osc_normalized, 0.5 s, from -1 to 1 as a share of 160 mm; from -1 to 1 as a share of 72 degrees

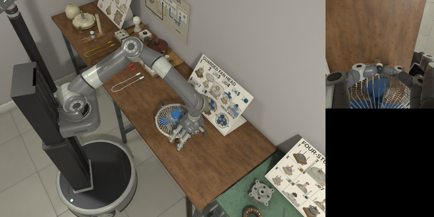R 612 -239 147, -5 -2 -100, -94 -35 5, 9, tips 0 -18 156, 30 94 176, 0 14 159, -30 102 174. Base. Camera 291 -921 1388, 15 58 -80, 97 -25 0

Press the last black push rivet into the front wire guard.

[0.001, 0.001, 0.054, 0.000, 0.000, 0.000, 1.00, 0.000, 0.024, -0.012, 0.000, 0.000, 0.000, 0.000, -0.030, -0.018, 0.000, -0.055, 0.024, 0.000, 0.000, 0.000]
